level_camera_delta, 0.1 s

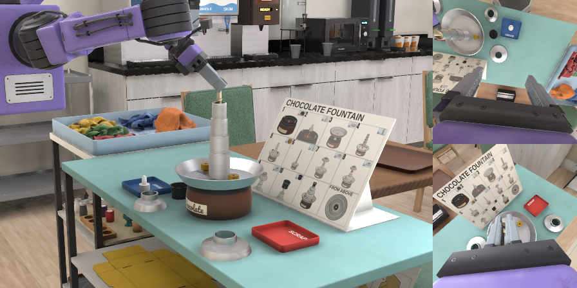R 10 200 1515, 71 71 -6, -8 0 -100, 10. L -93 75 1747, 0 100 0, -53 0 85, 94. Base. Camera 537, 0 23 97, 100 0 0

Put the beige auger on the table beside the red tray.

R500450500500500500495 L500500500500500500500
